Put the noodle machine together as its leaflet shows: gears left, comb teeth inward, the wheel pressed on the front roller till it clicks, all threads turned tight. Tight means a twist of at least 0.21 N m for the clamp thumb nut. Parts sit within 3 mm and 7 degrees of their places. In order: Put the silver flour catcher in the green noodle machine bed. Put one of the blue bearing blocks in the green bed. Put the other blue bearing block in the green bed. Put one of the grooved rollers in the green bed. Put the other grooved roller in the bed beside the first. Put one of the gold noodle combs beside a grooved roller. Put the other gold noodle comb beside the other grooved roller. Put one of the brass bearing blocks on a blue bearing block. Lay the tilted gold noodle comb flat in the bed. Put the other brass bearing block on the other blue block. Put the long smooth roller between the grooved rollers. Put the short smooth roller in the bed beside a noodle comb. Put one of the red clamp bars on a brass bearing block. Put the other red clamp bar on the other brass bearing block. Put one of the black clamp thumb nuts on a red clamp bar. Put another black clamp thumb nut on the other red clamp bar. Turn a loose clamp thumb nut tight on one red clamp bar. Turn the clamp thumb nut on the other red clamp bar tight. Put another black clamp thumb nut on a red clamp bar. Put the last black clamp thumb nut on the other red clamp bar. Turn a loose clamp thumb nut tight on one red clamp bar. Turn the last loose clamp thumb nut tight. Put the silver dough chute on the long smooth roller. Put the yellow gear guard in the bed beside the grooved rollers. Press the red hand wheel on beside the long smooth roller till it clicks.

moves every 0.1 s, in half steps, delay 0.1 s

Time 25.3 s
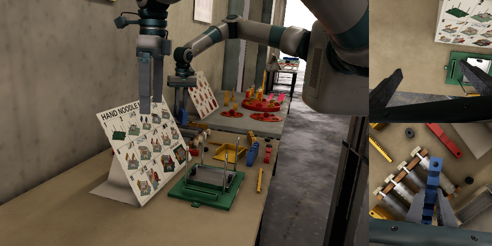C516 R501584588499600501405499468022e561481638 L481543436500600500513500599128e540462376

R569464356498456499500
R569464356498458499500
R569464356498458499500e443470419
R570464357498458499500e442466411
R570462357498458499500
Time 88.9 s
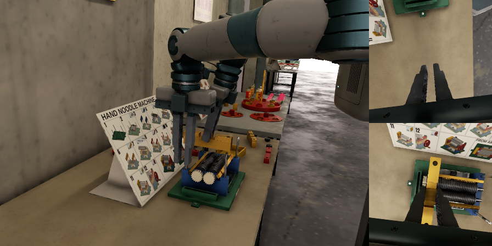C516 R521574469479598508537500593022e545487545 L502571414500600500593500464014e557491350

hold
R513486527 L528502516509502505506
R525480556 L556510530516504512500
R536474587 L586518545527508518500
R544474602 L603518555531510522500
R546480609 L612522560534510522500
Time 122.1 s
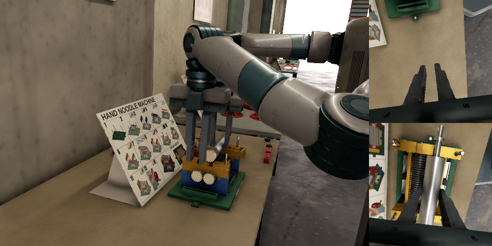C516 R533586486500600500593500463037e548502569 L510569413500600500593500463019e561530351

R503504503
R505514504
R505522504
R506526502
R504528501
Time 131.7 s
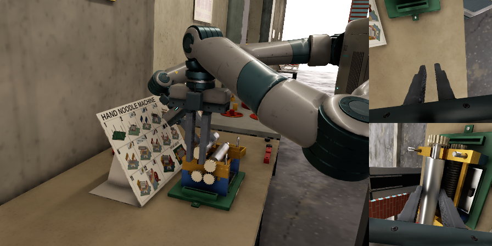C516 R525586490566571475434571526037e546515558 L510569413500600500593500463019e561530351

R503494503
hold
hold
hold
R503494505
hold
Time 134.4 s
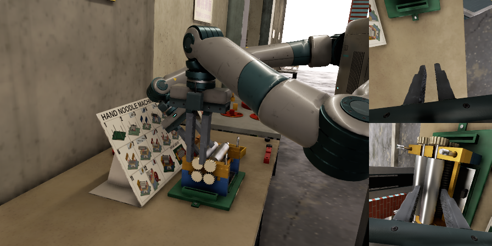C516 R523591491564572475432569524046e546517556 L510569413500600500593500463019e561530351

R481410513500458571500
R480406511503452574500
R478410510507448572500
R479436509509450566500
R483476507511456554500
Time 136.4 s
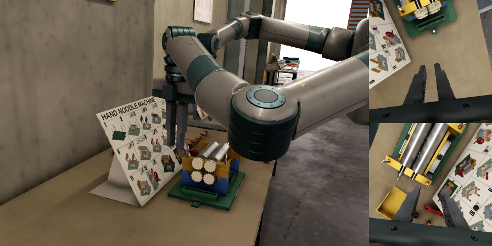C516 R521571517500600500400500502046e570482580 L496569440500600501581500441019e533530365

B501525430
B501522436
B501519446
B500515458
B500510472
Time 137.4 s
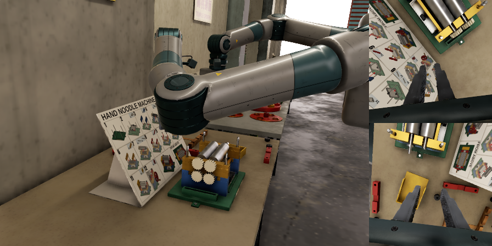C516 R533571540500600500404500529046e601482588 L489569472500600500562500421019e502530393

R592498556 L534524601500534500500e477458575
R616498571 L542528626500542500500e475444600
R629498577 L546532640502548501500e482462619
R633498578 L544534641502550501500
R632498577 L547536641502550501500
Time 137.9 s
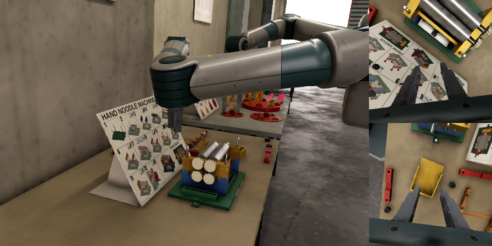C516 R554570553499600500404500529046e618480601 L496576496501600500538499407044e497522410

R632498577 L546536643502550501500
R632500577e641504553 L546536643502550501500
R630500575501500498500 L547536644502550501500
R615498565 L546536643502550501500
R593498551 L547540641502548501500
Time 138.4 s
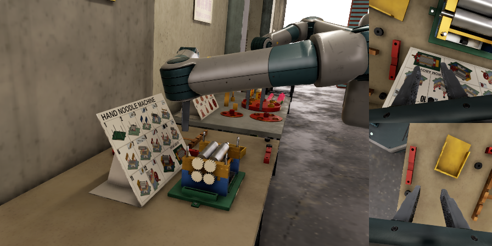C516 R582571570499600500404499529046e649481614 L505584527501600499500499400044e501524440

R556498530 L543550634504546501500
R525498514 L539562621504542501500
L526576583503530500500
L515580544502518501500
L504558514
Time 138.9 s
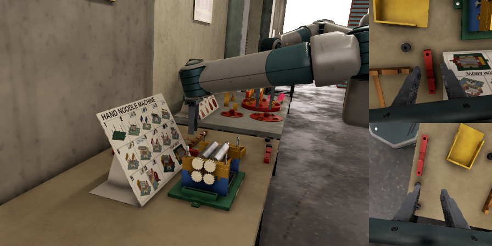C516 R592571576500600500404500529046e664483617 L514597553501600499470499404044e512528467

L502528501
hold
hold
hold
hold
hold
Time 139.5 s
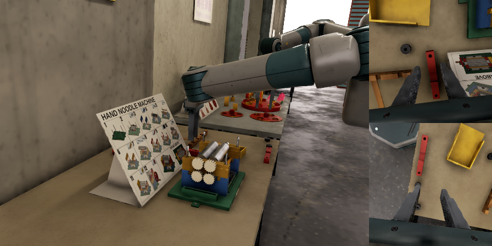C516 R592571576500600500404500529046e664483617 L514603554500600500468500405044e515531469

R500498494 L501498496
R498498493 L501500493
hold
hold
hold
L498528496
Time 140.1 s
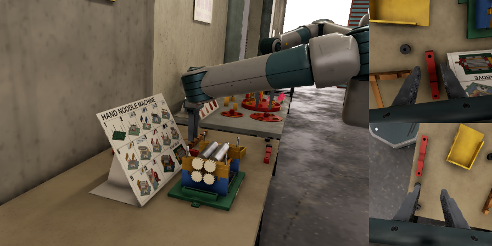C516 R592571575500600500404500529046e663483617 L514603554500600500469500405044e514532468

L498560496
L498584496
L500584497
L500558497
hold
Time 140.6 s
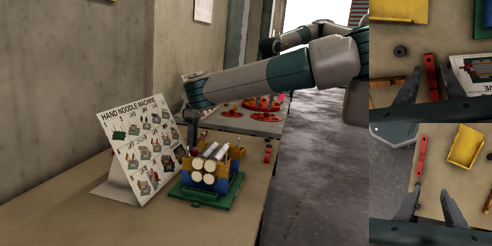C516 R592571575500600500404500529046e663483617 L513615554500600499469499405044e517538469

hold
hold
L500498497502500501460
L501498498502500501460
L501498498500500500460
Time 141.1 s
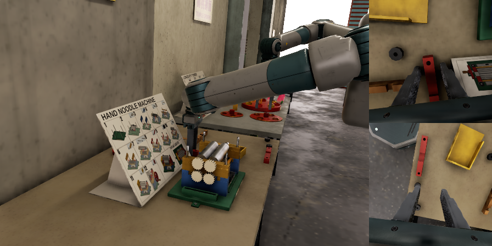C516 R592571575500600500404500529046e663483617 L514619553500600500469500405044e518539469

hold
hold
L501498496501500498470
hold
hold
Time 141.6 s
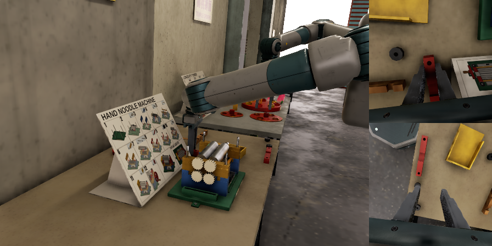C516 R592571575500600500404500529046e663483617 L514619554500600500469500405021e518539469

R501502496 L500494497500502500500
R508520491 L501468498500510500500
R514544483500502500500 L501436498500524500500
R524574476500504500500e486538504 L501398498502550501500
R530598468e485550505 L501378496500574500500
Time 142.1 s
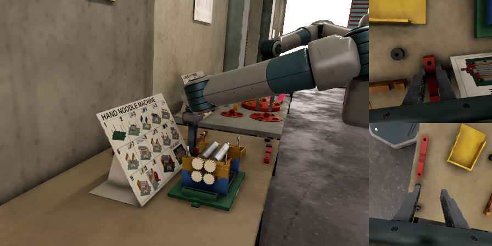C516 R593574574500600500404500529046e663484617 L514615553500600500463500407021e516537468

R534610463500504500500e480560504 L499370492500590500500
R534612463500504500500e479566503 L499376483500594500500
R530596468500506500500 L499390467500596500500
R524576473 L500408445500596500500
R516544482 L500428418498596499500
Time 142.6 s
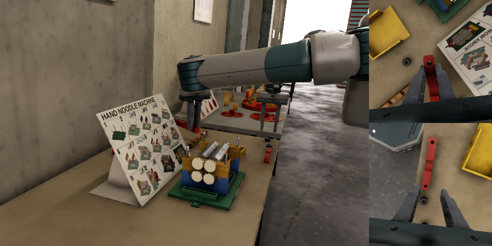C516 R599597568501600500405501532046e659497618 L513589551500600501415500447021e510522465

L498446398498596499500
L497460381498596499500
L498468371498596499500
L497472365500596497500
L497472365500594497500
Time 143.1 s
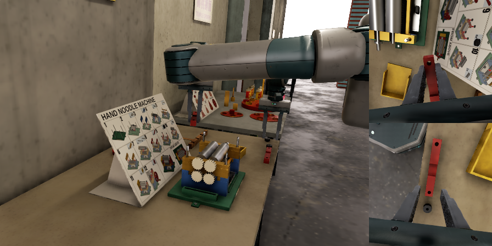C516 R601602566500600500406500533046e659501618 L513578530500600500402500518021e501515446

L497472365498594499500
L499472367500596500500
R501500498 L499472367498596499500
L499474367498596499500
L497476368498596499500
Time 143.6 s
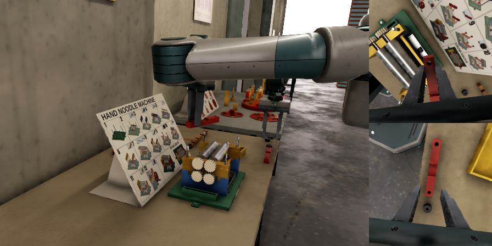C516 R601602566500600500406500533046e659501618 L512572502500600500439500579021e496512418

R501498498 L498480374498596499500
L498500390498594499500e515492391
L499522409498592499500
L501544440498582499500
L502552464500568500500
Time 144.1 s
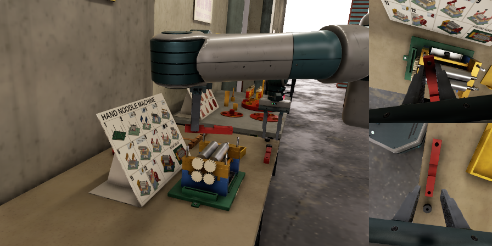C516 R601602566500600500406500533046e659501618 L511570476500600500506500600021e498509393

L502538486500542500500
hold
hold
hold
hold
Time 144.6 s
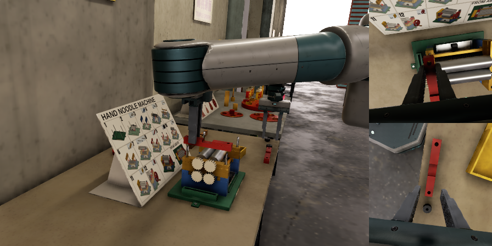C516 R601603566500600500406500533046e659501618 L511577472500600500537500593021e500513388

hold
hold
R502500501 L503498503
hold
hold
R503498500
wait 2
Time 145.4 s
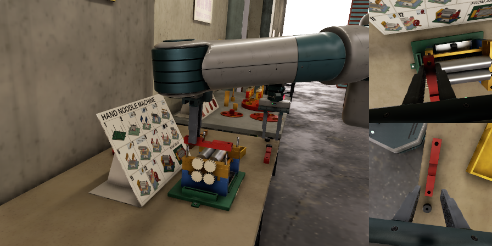C516 R601603566500600500406500533046e659501618 L511578473500600500536500593021e499513389

R503530500 L500504500
R506562500e494552498 L498514499
R506586500e498580496 L500526500
R503586500502500501500e500574497 L500532500
R503558500 L501538498
R503530500 L501540498
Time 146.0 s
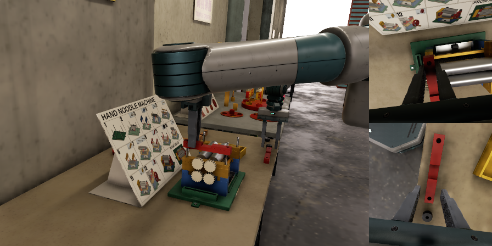C516 R601615566501600500406501533046e658511617 L511582473500600500536500593021e500515389

R501506498 L501536498
L503530500
L503518500
hold
hold
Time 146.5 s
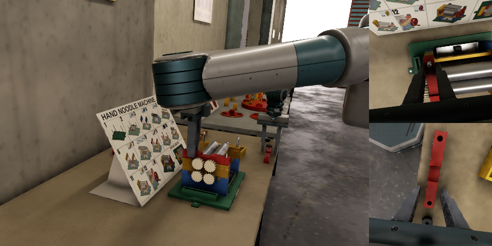C516 R601619566500600500406500533046e658514617 L511589473500600500536500593022e500519389

L501498498
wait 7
R503498500500500500460 L501498498500500500514
R503498500500500500460
R501498498500500500466
L503498500
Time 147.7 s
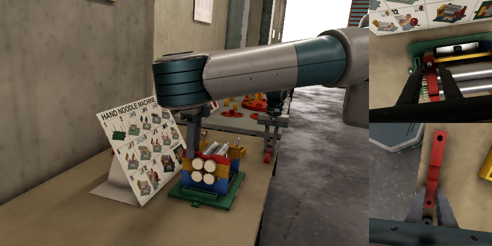C516 R602619566500600500406500533021e658514617 L511589473500600500536500593035e500519388

hold
R492484493500496500500 L503480500
R482460484500488500500 L503452500
R453438465499472502500 L485424503
R424426445499454502500e404454480 L459406504
R401424428500442500500e371448468 L418418509500502500500
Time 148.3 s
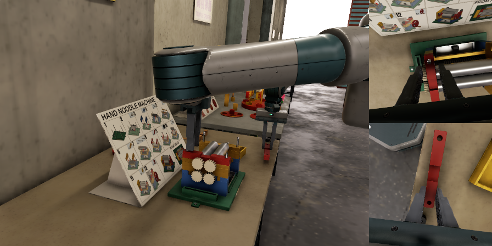C516 R597612563500600500403500524022e655512617 L509581473500600500536500593035e500516389

R389424420500436500500e359442458 L382444514
R387424416500434500500 L371472515
R389424417499434502500 L383484516
R390424419499434502500 L419488512502500501500
R390424419499434502500e393454434 L458492506
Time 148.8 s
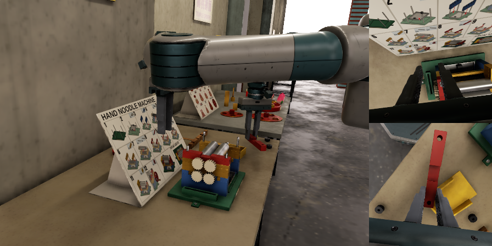C516 R572596546500600501403500475022e626500608 L485571476501600500537500593035e498510392

R390424419499434502500e395454425
R390422419499434502500
R390424419499434502500
R390424419499434502500
R389430420499432502500
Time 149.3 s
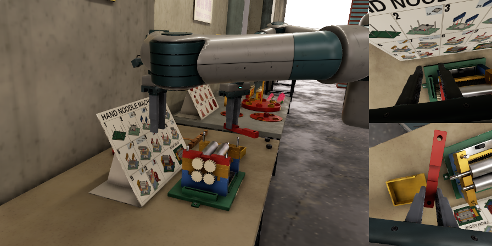C516 R548580528501600500427501431022e603490592 L482571477501600500537500593035e498510393

R389438420499432502500
R408474432499444502500
R440522453500462503500
R470544477500480503500
R491534495
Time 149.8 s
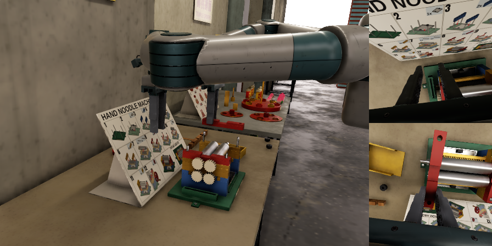C516 R527574513501600500461500408022e587489573 L482571476500600500537500593035e498510393

hold
hold
hold
hold
R503498500
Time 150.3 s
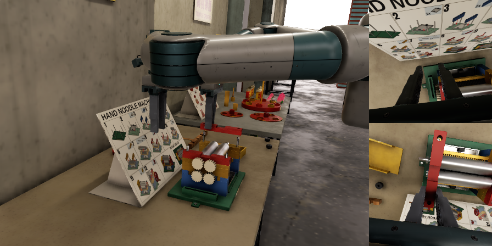C516 R527577513500600500463500407022e586492572 L482571477500600500537500593035e498509393

R503500500
R506506500
R506516500500498500500
R506526500
R506532500
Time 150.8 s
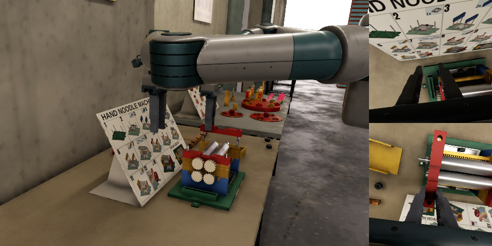C516 R527579513500600500464500407022e586493572 L482571477500600500537500593035e498510393

R503538500
R503540500
R503536500
R504528501
R504516501
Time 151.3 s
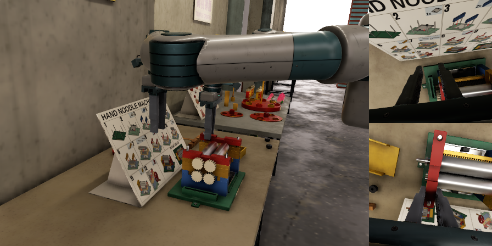C516 R527588513500600500464500407022e585498572 L482571477500600500537500593035e498510393

hold
hold
hold
R503498500
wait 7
R503498500500500500514 L503498500500500500510
hold
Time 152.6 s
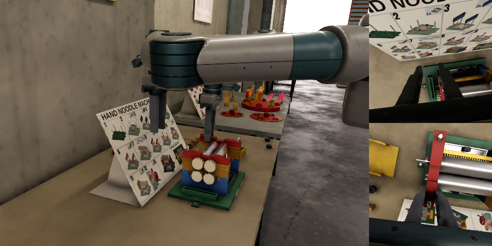C516 R527589513500600500464500407022e585500572 L482571477500600500537500593035e498510393

hold
hold
hold
R504480501
R504454501 L503498503
R517430517 L513504519500488500500
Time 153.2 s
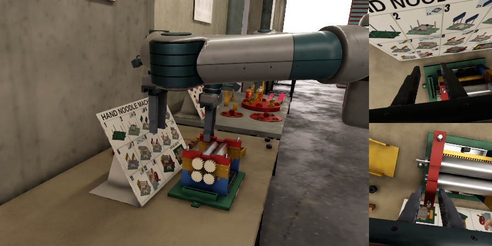C516 R527588513500600500464500407036e585499572 L482571477501600500537500593045e498510393

R538420541500502500500 L526512543499474502500
R565446569 L544524575499454502500
R585484594 L557534602499440502500
R594516608498502499500 L566540620500430500500
R599528612 L570544624502426501500
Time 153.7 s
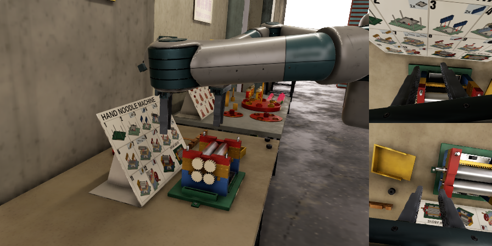C516 R538577525499600500463500407036e594491583 L489576490500600500510500600045e497512403

R600532610501504498500e600510586 L570544624502424501500
R600532607501504498500 L570542621502424501500
R600532607 L570542621502424501500
R600530610 L570542624502424501500
R600532610500502500500e621516565 L569544625502424501500
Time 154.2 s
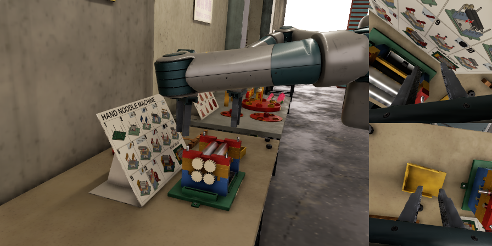C516 R559585549500600500461500408036e618494603 L504586517500600499454500589045e498521430

R600532610500504500500 L570544624503424500500
R599534609 L569544623502424501500
R600534607 L570546621502424501500
R597532608501502498500 L569544623502424501500
R599532609501504498500e629512524 L567542621502426501500
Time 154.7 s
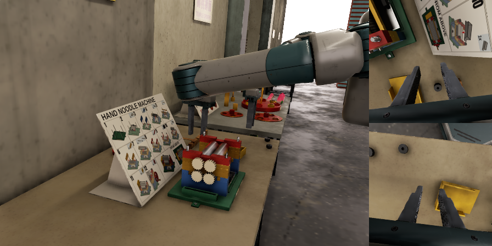C516 R580592574499600500459499409036e647498615 L519596544500600499413501549045e508527458

R597532608 L562538609502432501500
R597530608 L549532590503444503500
R596530606501502498500 L531520559503462503500
R597530605501504498500 L515508529504480501500
R588528594
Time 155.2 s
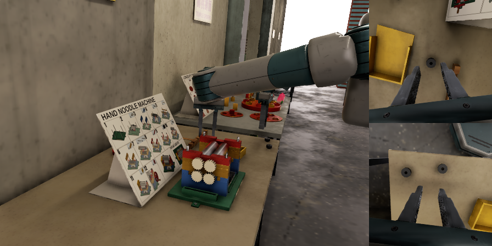C516 R602600598500600500458500409036e676501619 L530603565500600499400500508045e523533480

R574522580e577508493
R549514553e545504494
R526506528e518500497
L500498497
hold
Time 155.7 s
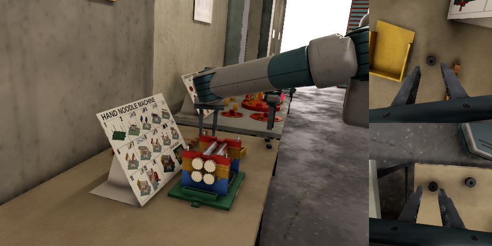C516 R614604612500600500456500410036e692503618 L530604566500600500400500507045e523533480

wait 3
R500498497
R498496496 L501498496
L500498494
R498496496
hold
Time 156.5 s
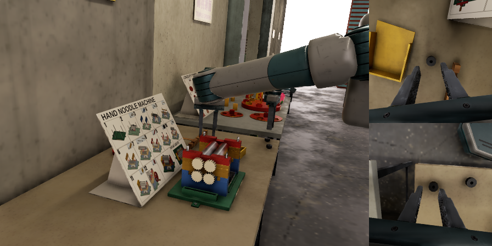C516 R614604612500600500456500410036e692503618 L530604566500600500400500507045e523533480

hold
hold
R497530492500508500510 L500528497
R492562488502516501500 L498560496500502500500
R490586487500516500500 L498586496
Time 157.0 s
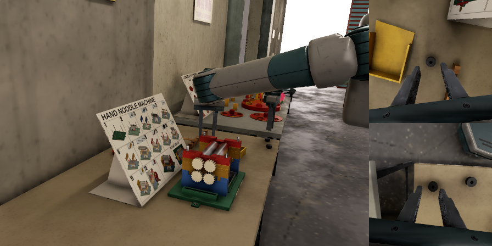C516 R614606611500600500454500411046e691503618 L530606565500600500400500507045e523534480

R494582492502510501500 L497584497500502500500
R497556495 L500558497
R501526496502502501500
hold
hold
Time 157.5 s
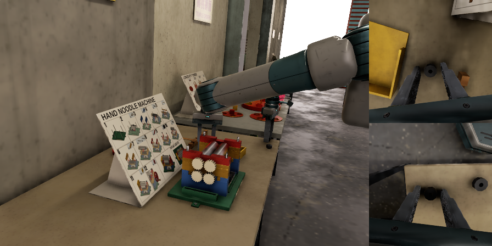C516 R612620610500600500449500414046e686510618 L530620565500600500400500508045e527541480

hold
R498498499500500500460 L500498497500500500460
R500498497500500500460 L500498497500500500460
R500498497500500500463 L501498498500500500460
L501498498500500500490
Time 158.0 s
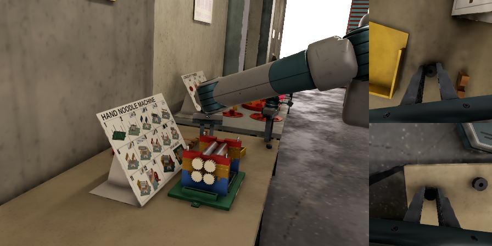C516 R612620610500600500449500414025e686510618 L529620565500600500400500508026e527541480

R501492498500498500500 L501492498500498500490
R500470497500488500500e502482501 L501466496500492500490
R498444493500474500500e504472501 L500432497500480500500
R487434473500448500500e493472502 L500394497500458500500
R473440448500424500500e473476503 L501368493500438500500
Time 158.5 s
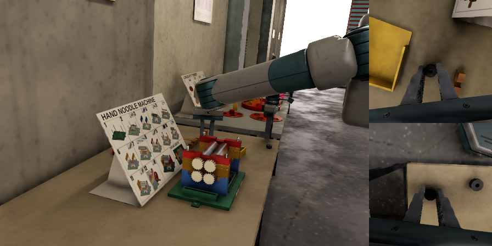C516 R612614610500600500457500410025e687507618 L529613565500600500400500501025e525539480

R461452426500408500500e451480505 L499356480500420500500
R456462417500404500500e435482505 L491362461500412500500
R452466411498402499500e427484505 L482386429500408500500
R452466409498402499500e422484501 L476410400498408499500e439462424
R451466407500402500500e416482499 L469440373498410499500e431472396
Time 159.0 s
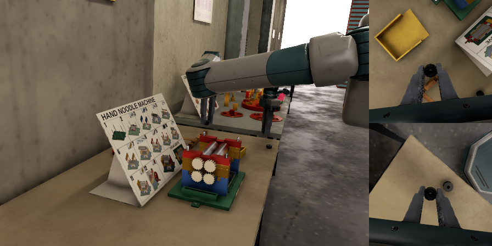C516 R603605594500600500525500403025e678502619 L528585558499600501418500443025e518528475

R451468407500402500500e413482496 L467458358498412499500e427462376
R452468409500402500500e410480491 L466470349500414497500e435472367
R452468409500402500500e407478488 L465472348498416496500e445474365
R452468409498404499500e404478483 L465474348498418496500e454470363
R452466409498404499500e402476479 L465474348497418497500e463470360
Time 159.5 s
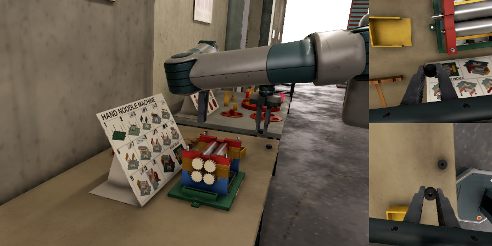C516 R592598575500600500584500446025e659498618 L520576528499600501470501405025e502522448

R452468409498402499500e400476475 L466476347498416499500e472476357
R452468409500402500500e401476470 L466476347497416497500
R451468410500402500500e399476463 L466474347497416497500
R452466411499402502500e405476460 L465476351497416497500
R452468411499402502500e408476457 L468492359498414499500
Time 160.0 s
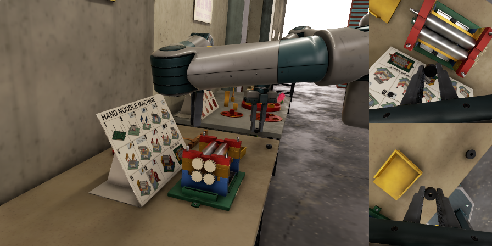C516 R581592555500600500599500517025e638492612 L512570495500600501532501405025e496517416

R454468410499402502500e409478453 L472512376498414499500
R452468411500404500500e408480447 L481540409498422499500
R452468411500404500500e412482445 L489556446498436499500
R451468413498402499500e415482440 L497546476498460499500
R454468413497402500500e419482435 L501524493500480500500
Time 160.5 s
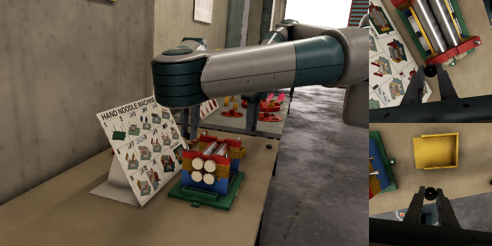C516 R570585536500600500561499579025e617487602 L507577474501600500579500438025e500518391

R455468411499402502500
R455468411499402502500
R454468413499402502500
R454470413500402500500
R455474414499402502500e437496430
